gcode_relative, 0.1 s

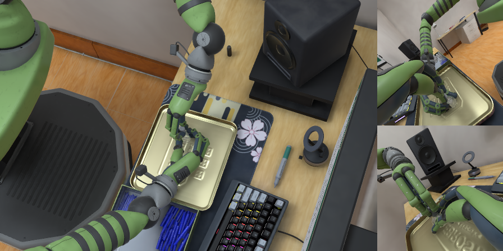R 595 105 23, -42 77 -48, 83 54 14, 25, tips 15 22 147, 23 62 144, 5 64 144. L 597 115 61, 2 -28 -96, 12 95 -28, 9, tips 14 -30 146, 23 -52 143, 6 -55 144. Camera 939 -325 1309, -24 33 -91, 92 38 -11

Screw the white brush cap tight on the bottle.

T1 G91 G1 X0.0 Y-0.1 Z0.0 A0.0 B0.0 C0.0 S10.7
T2 G91 G1 X0.0 Y-0.1 Z0.0 A0.0 B0.0 C-0.5 S0.0
